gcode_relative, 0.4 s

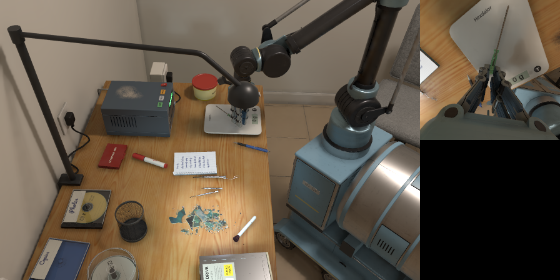R 506 397 61, 0 0 -100, -1 -100 0, 10. Camera -224 1198 1011, 53 -48 -70, -67 -74 0

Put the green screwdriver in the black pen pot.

G91 G1 X-0.2 Y0.2 Z22.8 A0.0 B0.0 C0.0 S6.0
